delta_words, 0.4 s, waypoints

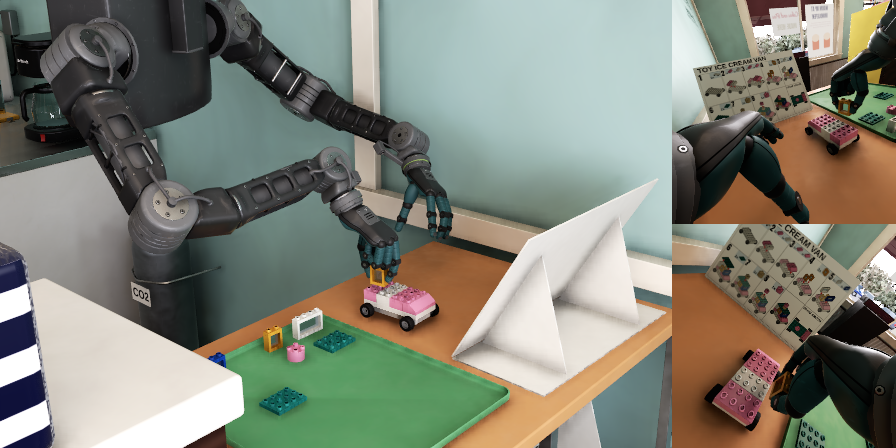R 59 677 1573, 0 100 1, 79 1 -61, 14, tips 16 27 124, 18 67 125, 6 45 63, -10 43 55. L 151 668 1787, -24 90 -37, -60 16 78, 96, tips 15 12 123, 21 -106 124, 4 -106 125, -13 -107 122. Base. Camera 776, -1 34 94, 100 3 0

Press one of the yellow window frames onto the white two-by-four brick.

R right 11 down 10 away 7 tipnear 1 cw 4 close 14t503527491i502472489m500500500r500499501 L right 0 tipaway 0 B500500500
